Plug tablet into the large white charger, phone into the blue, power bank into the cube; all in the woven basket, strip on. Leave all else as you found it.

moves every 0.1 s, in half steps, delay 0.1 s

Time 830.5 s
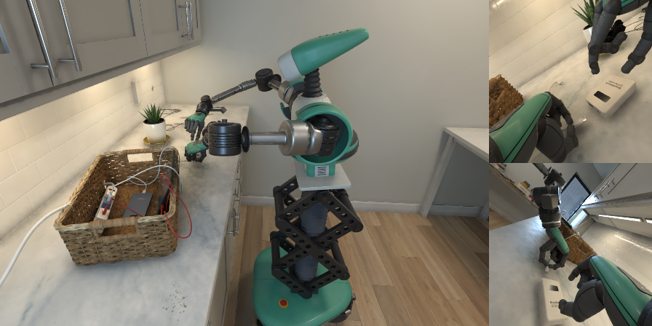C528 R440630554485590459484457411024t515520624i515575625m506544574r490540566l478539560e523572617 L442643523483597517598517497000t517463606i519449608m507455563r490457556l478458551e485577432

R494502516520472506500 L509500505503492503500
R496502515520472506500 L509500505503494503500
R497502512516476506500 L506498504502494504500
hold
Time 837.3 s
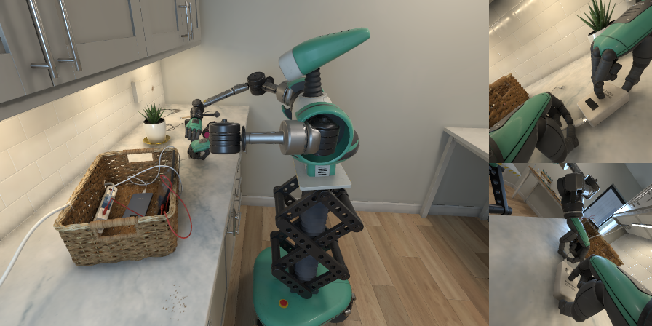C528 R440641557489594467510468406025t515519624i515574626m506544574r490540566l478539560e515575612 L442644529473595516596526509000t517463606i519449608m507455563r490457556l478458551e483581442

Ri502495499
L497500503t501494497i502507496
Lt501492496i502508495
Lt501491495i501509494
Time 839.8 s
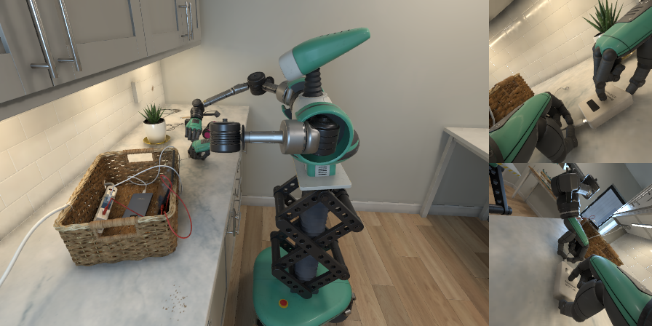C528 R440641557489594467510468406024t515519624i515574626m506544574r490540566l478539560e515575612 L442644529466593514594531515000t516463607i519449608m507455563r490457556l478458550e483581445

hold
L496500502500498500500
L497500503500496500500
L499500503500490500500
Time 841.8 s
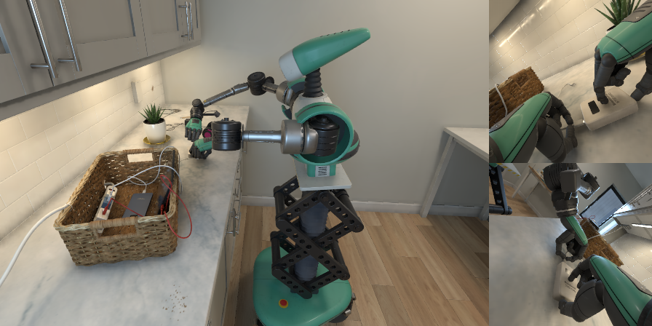C528 R440641556489594467510468406024t515519624i515572626m506544574r490540566l478539560e515575612 L444644530465593508590531532000t516463607i519449608m507455563r490457556l478458550e484583453

R500524500i501500500 L498502510
Ri501501500
hold
Ri501501501 Lt503486492i503513490l500500501
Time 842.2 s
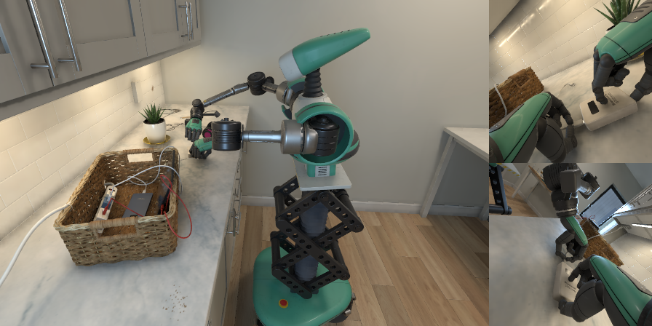C528 R440641556489594467510468406024t515519624i515573625m506544574r490540566l478539560e515575612 L443644530465593508590531532000t516463607i519449608m507455563r490457556l478458550e484583453

Ri501501501 L498502510t504482488i504517486
R501522497i501502501 L499502512t504481488i504518486
L498502514
R501522497 L499500516
R501522497i501502501 L499500516
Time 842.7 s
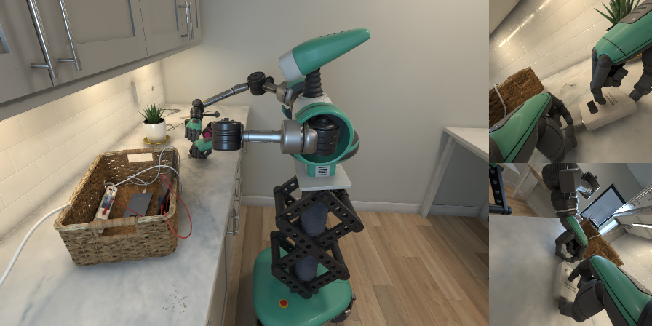C528 R440641556489594468510469406026t515518624i515574625m506544574r490540566l478539560e515575612 L444644531465593508590531532000t515462607i519449609m507455563r490457556l478458551e484584454

R503522497 L498502514
R502522495 L498502514
R502522495t500502500i501502501 L500500515502500499500
L500500515
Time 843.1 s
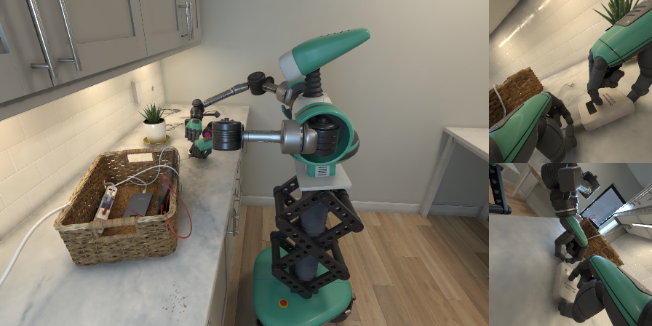C528 R440641556489594468510469406027t515517624i515574625m506544574r490540566l478539560e515575612 L444644532465593508589531532000t515462607i519449609m507455563r490457556l478458551e484584455

Rt501504500
Rt501505500
Rt501506500
L499500512
R502522499t502507500 L499500507
R501522502t502507499 L498502501
R500522504t502507499 L499502498
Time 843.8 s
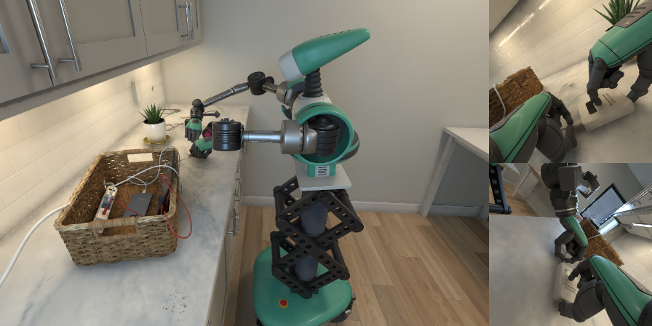C528 R440641556489594468510469405027t514518625i515576626m506544574r490540566l478539560e515575612 L444644532465593508589531532000t515462607i519449609m507455563r490457556l478458551e484584454

Ri501498500 L498502496
R500520500 L498502496
Rt501509498i501487498m500500498r500500498l501500499 Lt504485490i503515488m500500499l500500499
Rt502519495i503476495m500500497r500500497l501500497 Lt503489494i502511492r500499499
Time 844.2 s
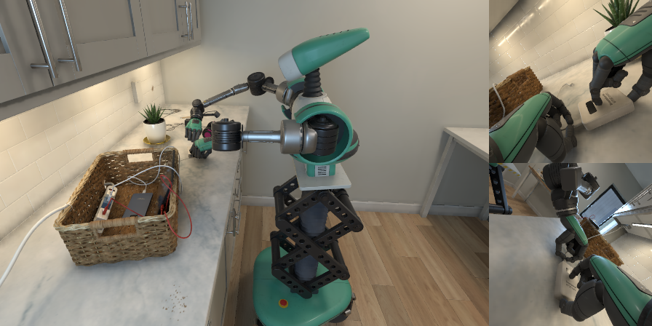C528 R440642557489594467510468406025t515522624i515580626m506544574r490540566l478539560e515576612 L444644532465593508590531532000t516462607i519449609m507455563r490457556l478458551e484584454

Rt503530490i504465490m500500497
Rt504532489i505463489m500500497r500500497l501500497 Lt503488493i502512491
Rt504529490i505467490m500500497r500500497l501500497 L497502499t502493495i501505494m500500503r500501502l501501501
Rt502523493i504477494m500500497 L496502502t501503499i499493498m500501506r500502506l501502505
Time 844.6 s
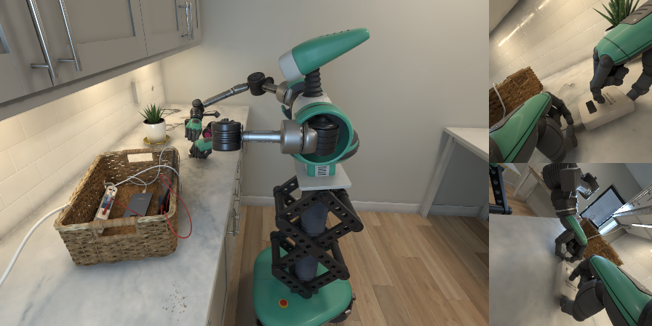C528 R440641557489594467510468406018t515525623i515571624m506544570r490540562l479539556e515576612 L444644531465593508590531532000t516462607i520449609m507455562r490456555l478458550e484584454

Rt501515497i502486498m500500497r500500497l500500498 Lt501511501i498484499m500503509r500504507l501503507
R503520497t501510498i501492500m500500497l500500498 Lt501514501i497483501m500501508r500502508
R501514497t501506499i501497501m500500497r500501497l500500498 Lt501512501m500500506
R502506499t501503499i501500501m500500497l500501498 Lt500505499l500500502
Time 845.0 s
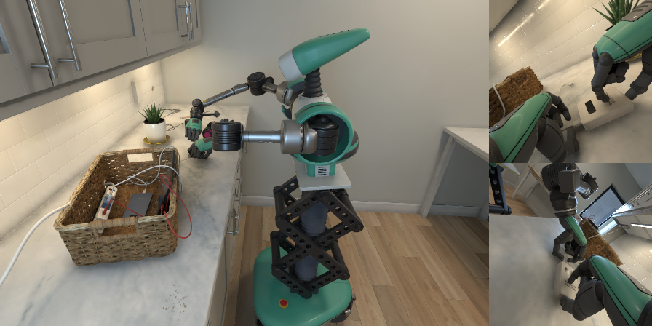C528 R440641557489594467510468406015t514526624i515567623m506544567r490540560l479539554e515576612 L444644532465593508590531532009t517471607i518436608m507458571r490460563l478461557e484584454

R502500499t501501500i501502501m500501498 Li500499500r500500502
R502496499t501503500i501500501m500501500r499502500l500502500 Lt500501500r500500501l501500502
R500496500t500502500m500500502r499501501l500501501
R500496500i499500500m500499503r500500502l500500502
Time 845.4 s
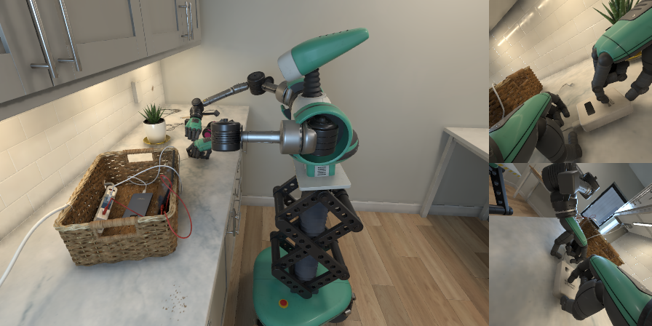C528 R440641557490594469510470405015t515527624i516569625m506545565r490542558l479541552e516575612 L443644532465593508590531532017t517476606i517431608m507457574r490460566l479461559e484584454

R500498500t500491501i499506501m500500506r500499505l500499504
Rt500492501m500500506 Lt500500501
Ri500505500m500500503
Rm500500502r500500502l500500502 L500502500t500499500
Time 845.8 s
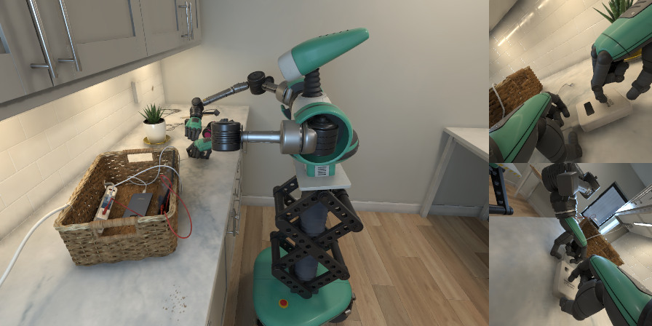C528 R440640557489595469510470405023t515521625i515574626m506544571r490541562l478540556e516574612 L443644532465593508590531532017t517476607i517431608m507457574r490460566l479461559e484584454

Rm500500502r500500502
R500496500m500500503r500500502l500500502 L502498499
R499488503r500500502 L503494497
R498480505l501500501 L504488494
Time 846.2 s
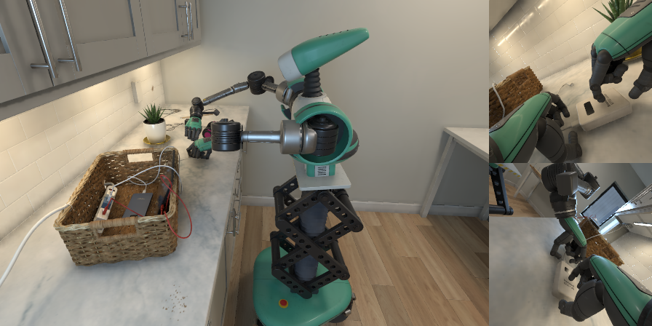C528 R440639558489595469510470405025t515519625i515575625m506544574r490541565l478540558e516574612 L444644531465593508590531532016t517475606i517431608m507457574r490460566l479461559e484584454

R500470504 L504480494
R501462502l501499501 L503472497
R502454499 L502458495499500498500
R502450499 L500444496
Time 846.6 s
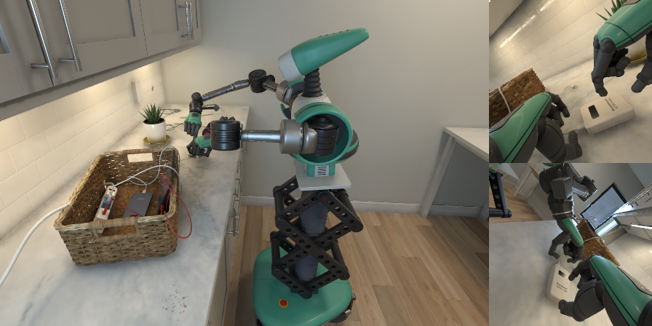C528 R440632558489595469510470405025t515519625i515575625m506544574r490541566l479539560e517571613 L444638530466594508590530532016t517475606i517431608m507457574r490460566l479461559e484581452

R502448499 L500432496e500462491
R502454499 L501432497
R502474499 L501458497
L501488497498500501500
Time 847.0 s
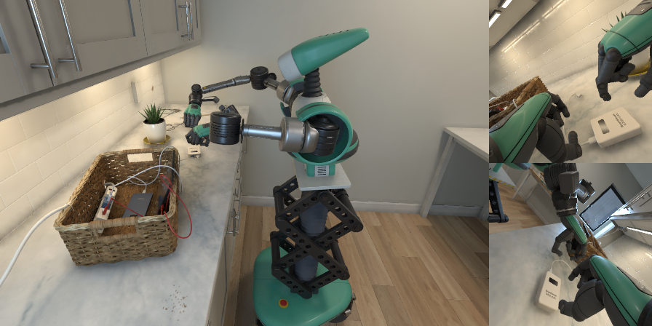C528 R440623558489595470510471405025t515519625i515575625m506544574r490541566l479539560e518569613 L444626530466594508590530532016t517475606i517431608m507457574r490460566l479461559e484576450

hold
hold
hold
hold
L503498501
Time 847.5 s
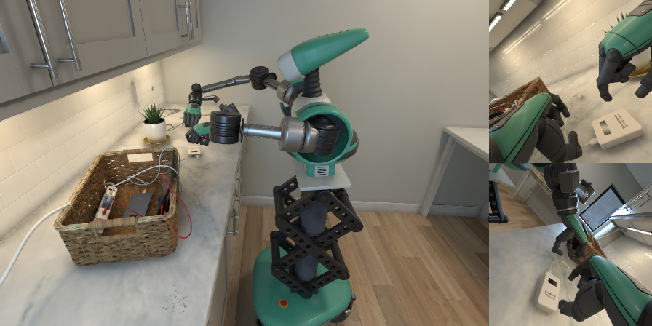C528 R440623558489595469510470405025t515519625i515575625m506544574r490541566l479539560e518568613 L444625529465594507590531532016t517475606i517431608m507457574r490460566l479461559e484575450

L503498501
hold
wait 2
Rt500495501i500506502 L502500499
Rt500485501i500517501
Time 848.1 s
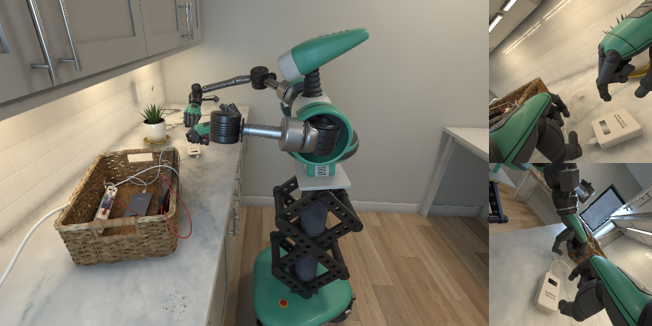C528 R440623558489595470510470405025t515519625i515575625m506544574r490541566l479539560e518568613 L445625530465594507590531532016t517475606i517431608m507457574r490460566l479461559e484575450

Rt500475500i500525499
Rt500475498i500522498
Rt500482497i500515497
hold
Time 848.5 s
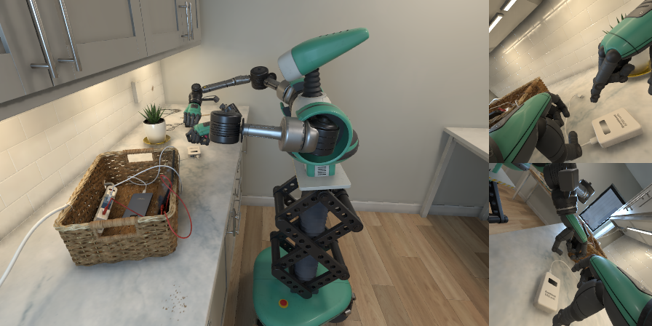C528 R440623558489595470510470405064t515493625i515601625m506544574r490541566l479539560e518568613 L445625530465594507590531532016t517475606i517431608m507457574r490460566l479461559e484575450

hold
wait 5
Li500500501
Lt501504506i499494508
Lt501516516i498481516
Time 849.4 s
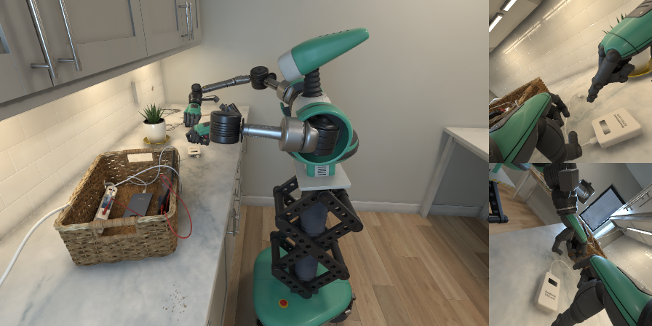C528 R440623558489595470510470405072t515488623i515606624m506544574r490541566l479539560e518568613 L445625530465594507590531532017t517475608i517430611m507457574r490460566l479461559e484575450

Lt499529517i498470514
Lt498532510i499474507
Li500483500
Lt498511498i501493499
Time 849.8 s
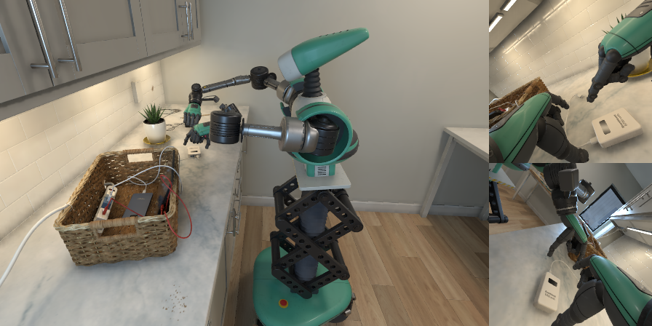C528 R440623558489595470510470405072t515488623i515606624m506544574r490541566l479539560e518568613 L445625530465594507590531532063t516506625i515399625m507457574r490460566l479461559e484575450

hold
hold
hold
hold
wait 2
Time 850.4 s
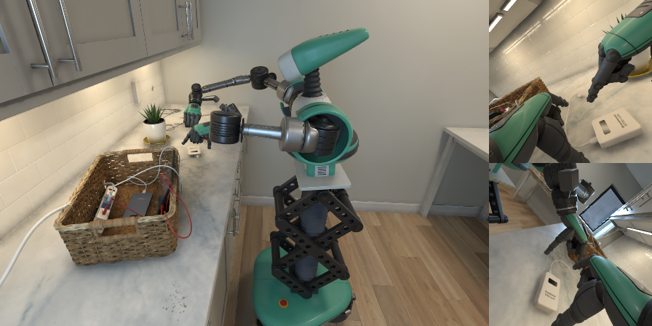C528 R440623558489595470510470405072t515488623i515606624m506544574r490541566l479539560e518568613 L445625530465594507590531532072t515512623i515394624m507457574r490460566l479461559e484575450

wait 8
R472490482492514502500t500503501i500490502 L503494497487508501500t500491502i500503501
R443480463486528502500t500509502i500485502 L507492492475514503500t500485502i499508502
R432476452481534502500t500511501i500483496 L509490491470516503500t500483501i499511501
R432476452481534502500t500512500i500488491 L508492490469516504500t500488500i500512501
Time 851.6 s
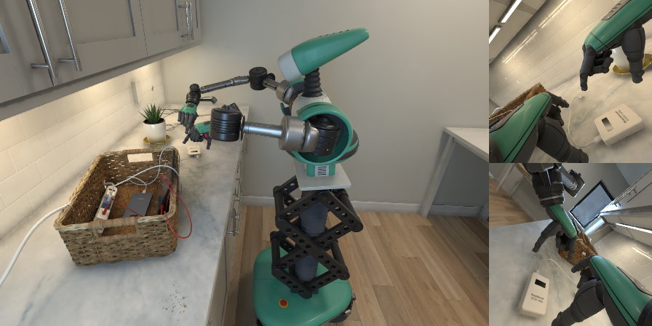C528 R432621553485592465498464407060t515493624i515594625m506544574r490541566l479539560e517569612 L446624528465593499591535522058t515502625i515400625m507457574r490460566l479461559e484573450

R433476456481534502500t500509498i500489484 L509490491469516504500t500490500i500511500e505470511
R435478455481534502500t500509493i501490487 L509492491469516504500t500488500i500511500
R438480461482536499500t501512485i502489492 L509492491469518504500t500485500i500511500
R439480464482536499500t501511484i502490497 L509492491469518504500i500511500
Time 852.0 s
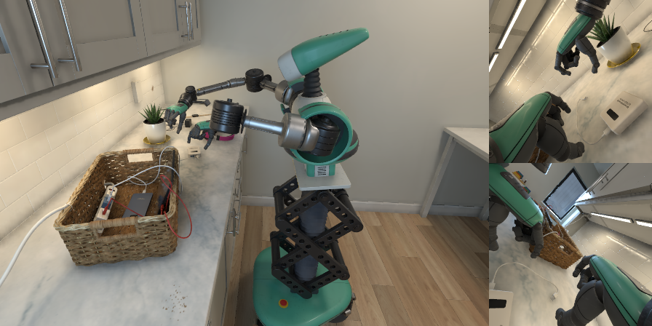C528 R416616542474587458473451417036t516509618i516576608m506544574r490541566l479539560e511571607 L447622526460590480592540499033t515485625i515416626m507457574r490460566l479461559e485567453

R441480468484536499500t501511488i501494499 L509492491469516504500t500498500i500512500
R442484470483536497500t500510495i500496500 L509492491469516504500t500499500i500505500
R445484472483536497500t500507499i500499500 L509492491470516503500t500502500
R448488478484536494500t500503499i501494498m500500499r500500499l500500499 L511492490470516503500t501491498i501509498m500500499r500500499l500500499
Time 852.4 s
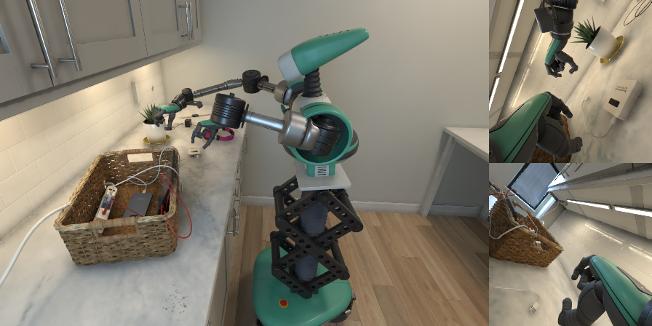C528 R403612536465582456452444433020t516522607i517569608m506544574r490541566l479539560e507571603 L449620523455582466589540479024t515481625i515425626m507457574r490460566l479461559e486562454

R451490481486536493500t500498500i500499500m500499500r500499500l501500500 L510492489469516504500t500499500i500503500m500500501r499500500l499500500e509472505
R454492482486536493500t501501500l501500500 L508492490469518504500t501492499i501509499m499500500r500500499l500499500e510470508
R457496484487536491500t500503499i500498499l501500500 L509492491469518504500t500502501i500497501m500500501r500500501l500500501
R461500487487536491500t501511497i502490496m500500497r500501498l500500498 L510494489469516504500
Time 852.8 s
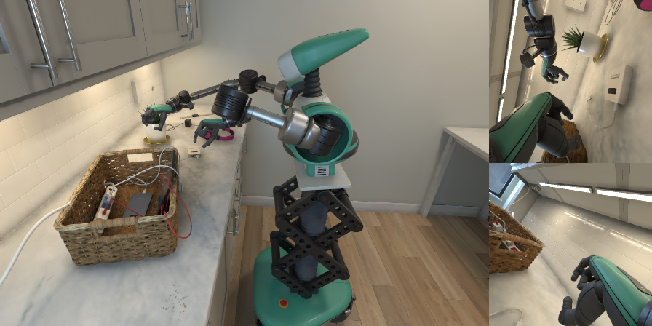C528 R393611532459581458434441453017t517523606i517567607m506543574r490540566l479539559e503570598 L451618521448572454584535459015t516475624i516432625m506457574r490460566l479461559e488557455

R464500488489536490500t500502500i500501500m500501500r500501500l499500500 L510494489470516503500
R469506490490536487500t500500501r500500501l500500501 L510494489470516503500
R473508490490536487500m500500502 L510492489469516504500
R477512493490534487500 L510492489469516504500r500500499
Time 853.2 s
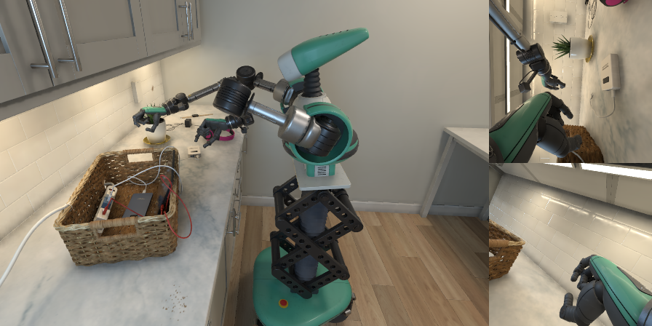C528 R386612530455581462420445477014t517526606i517568607m506544574r490540566l479539560e500564590 L453617518440559446578525442020t515478625i516428626m507457574r490460567l479461560e490553456

R482516495491534486500 L511494490470516503500
R485518496493534485500 L510494489470516503500e513474505
R489520496493536485500e487470444 L509494487469516504500
R495522498494536483500e492480453 L509492487469516504500
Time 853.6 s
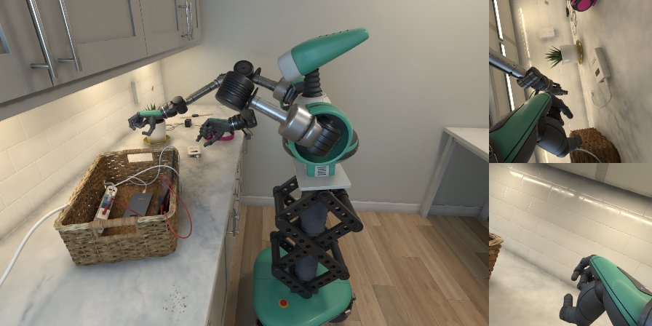C528 R382616530455583469412453502015t517526606i517568607m506543574r490540566l479539560e497557579 L454615516432544442569512429020t515478625i516428626m507457574r490460566l479461560e492548457

R502524499496534482500e491486458 L510492489469518504500
R504528500496532482500e492494464 L510494489470518503500
R510530498495534480500e493508479 L510494489470516503500
R514528498497534479500e491520491 L509492487469516504500e503492492
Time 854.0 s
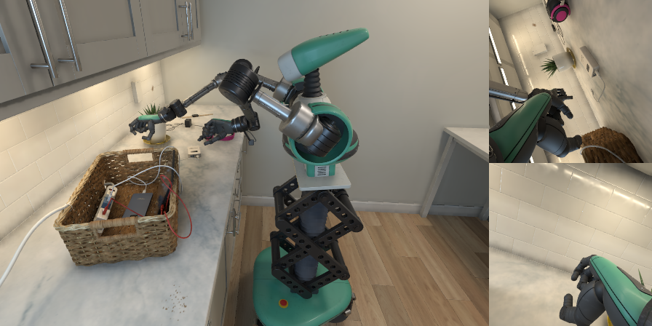C528 R383621530459588477410465526015t517526606i517568607m506543574r490540566l479539560e495556572 L456613513424529442559497420020t515478625i516428626m507457574r490460566l479461560e495543457

R522534499499532478500e489528496 L512494488469516504500e493506481
R523530498499532478500e489528496 L509494487470516503500e492508477
R530532497501532478500e489532494 L509496487470516503500e492510477
R533528496501532479500e490526489 L509492487469516504500e493506475
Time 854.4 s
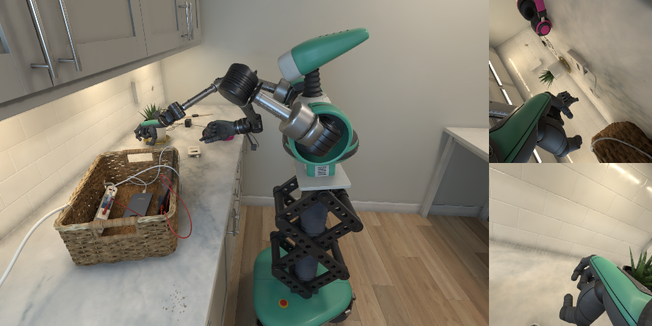C528 R388628530468594485415479547015t517526606i517568607m506543574r490540566l479539560e493562571 L458611511416515447550479416020t515478625i516428626m507457574r490460566l479461560e493544453

R538532496501532478500e491528485 L511492486469516504500e494506474
R540532497502530477500e491532485 L510492484469516504500e495504471
R542532496502530477500e490534483 L508494485469518504500e495506471
R540530495503528479500 L508494488472516502500e495506471
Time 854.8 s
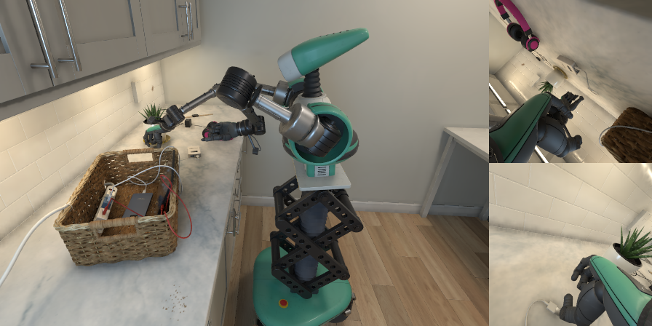C528 R396634530479597491424490564015t517526606i517568607m506543574r490540566l479539560e492567569 L459609508411503455541463417020t515478625i516428626m507457574r490460566l479461560e493545448

R525518497502518486500 L507496492483510501500e499502483
L503498497e500502496
Le500502500
hold
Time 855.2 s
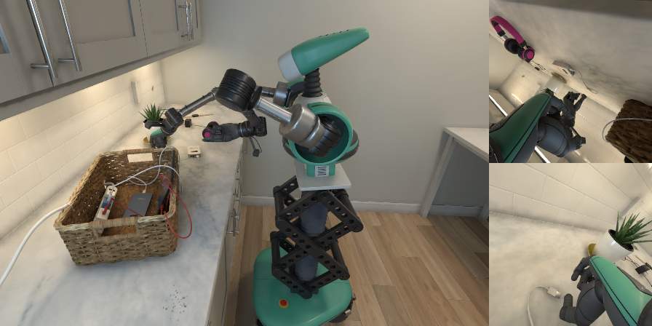C528 R401638529487599494430495572015t517526606i517568607m506543574r490540566l479539560e491570566 L460609507408497460536454419020t515478625i516428626m507457574r490460566l479461560e492546444

R500500500
hold
R499518494
R498550486
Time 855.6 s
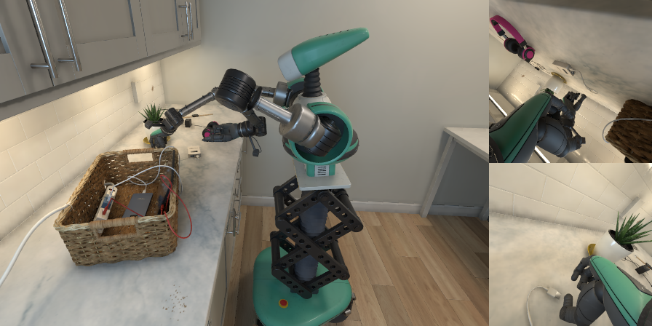C528 R401639529486599494430495571015t517526606i517568607m506543574r490540566l479539560e490571565 L460609507408497460536455419020t515478625i516428626m507457574r490460566l479461560e492546444

R498562486
R498542492
R499520498
R500512500
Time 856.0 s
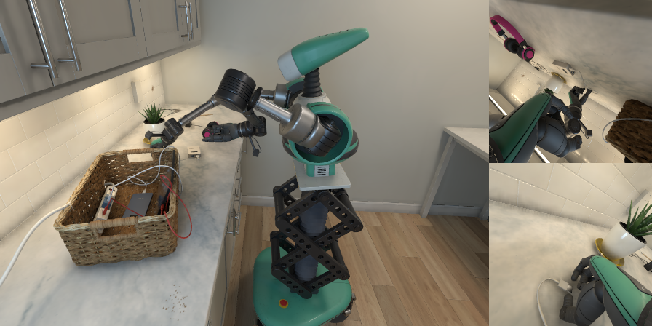C528 R400648527487599494430495571015t517526606i517568607m506543574r490540566l479539560e490576562 L460609507408498460536455419020t515478625i516428626m507457574r490460566l479461560e492546444

R502510499
hold
hold
hold
R501504502t500504501i500496500
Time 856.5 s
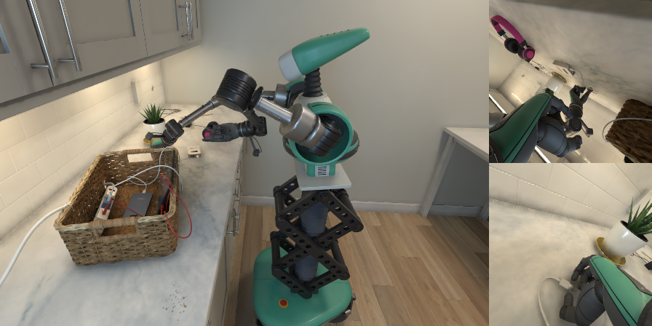C528 R400649526486599494430495571014t517527605i517568607m506543574r490540566l479539560e490577562 L460608507408497460537455419020t515478625i516428626m507457574r490460566l479461560e492546444

R501500502
Ri500495500
Ri500495500
Rt500502500
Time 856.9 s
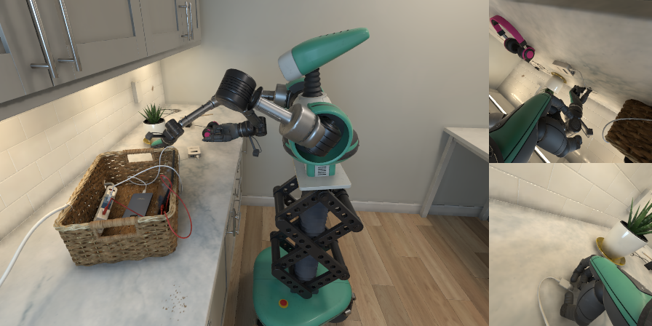C528 R400649526487599494430495571009t517530606i518564607m506543574r490540566l479539560e489577563 L460609507408497460536455419020t515478625i516428626m507457574r490460566l479461560e492546444

Ri500495500
Rt500503500i500495500
hold
Rt500503501i500495500
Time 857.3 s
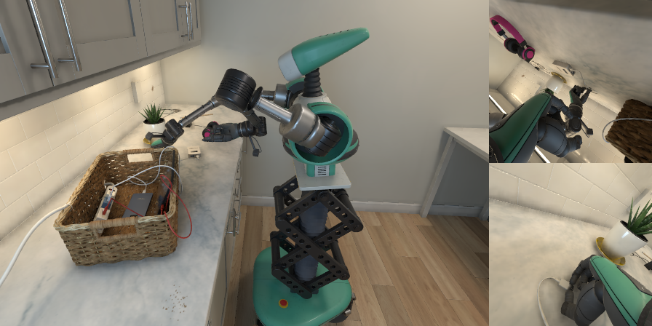C528 R400649527486599494430495571003t517533606i518558608m507543574r490540566l479539560e490577563 L460608507408497460536455419020t515478625i516428626m507457574r490460566l479461560e492546444

Rt500500501i500499500
Rt501501499i501498498m500500499r500500499l500500499
Rt501503498i501497497m500500497r500500497l500500497
hold
Rt500504499i500496499m500500497r500500497l501500497
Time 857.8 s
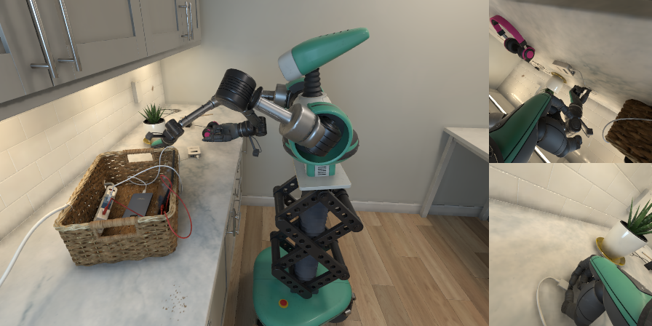C528 R400649527486599494430495571002t518533606i519557607m507543573r490540565l479539559e490577563 L460609507408497460536455419020t515478625i516428626m507457574r490460566l479461560e492546444

Rm500500497r500500497l501501497
Ri501495498m500500497r500500497
Rm500500497r500500497l500501498
Rt500504498m500500497r500500497l500500498
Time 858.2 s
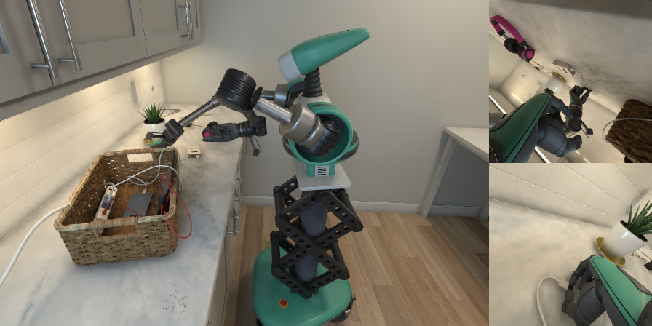C528 R400649527486599494430495571001t518534606i519557608m507543569r490540561l479540555e490577563 L460608507408497460537455419020t515478625i516428626m507457574r490460566l479461560e492546444

hold
R500498500m500500497r500501497l500501498
R500492500
R500484500
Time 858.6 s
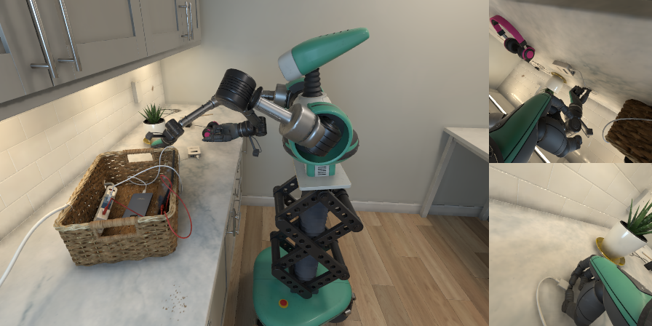C528 R400648527486599494430495571001t518534606i519557608m507543565r490540558l479540552e490577563 L460609507408497460536455419020t515478625i516428626m507457574r490460566l479461560e492546444

R500474500m500501498r499501499l500501499
R502468499i500497499m500501499r499502500
R502466499m500501500l500500501
R500470500m500500501r500501501e503478501
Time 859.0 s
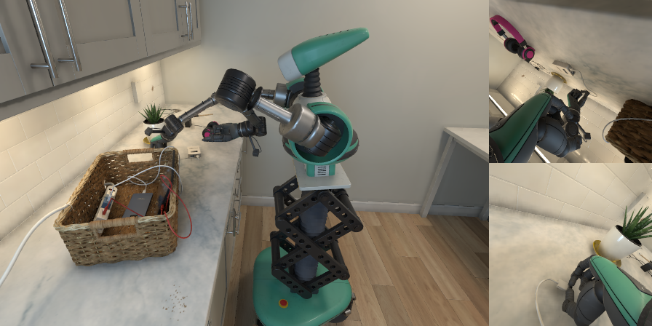C528 R401642527486599494430495571000t517535606i519555608m507544564r490542557l478542552e490573564 L460608507408497460536455419020t515478625i516428626m507457574r490460566l479461560e492546444

R500482500m500500502
hold
hold
hold
R500488500r500499501
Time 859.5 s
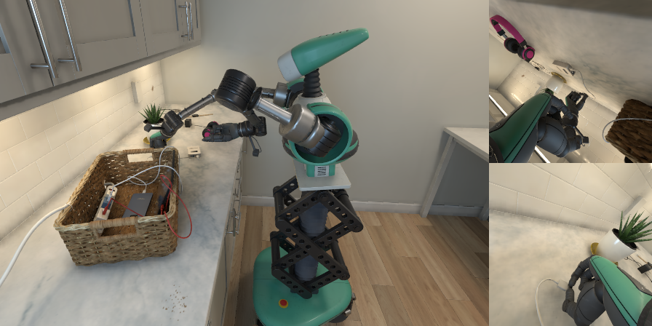C528 R400640527486599494430495571000t517535606i519555608m507544565r490542558l478541553e490571564 L460608507408497460536455419020t515478625i516428626m507457574r490460566l479461560e492546444

R500478500m500500502r500499502l501499501
R502482499r500499502l501499502
R502492499m500500503r500500502
Rl500500502
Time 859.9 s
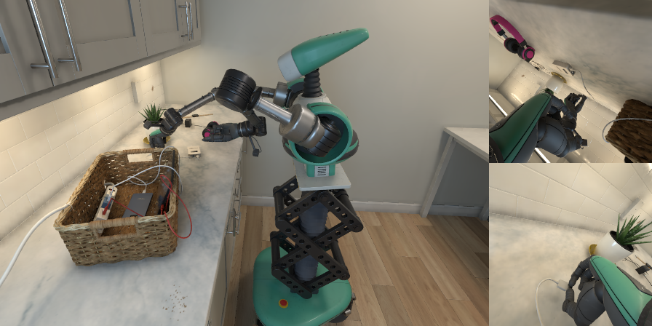C528 R401637527486599494430495571000t517535606i519555608m507544567r490541560l479540554e490570564 L460608507408497460537455419020t515478625i516428626m507457574r490460566l479461560e492546444

Rr500500501
R500492500 L500498500
R503454501 L498492501507510497500e497510464
R505418502500496500500 L496484502514522491500e500512425
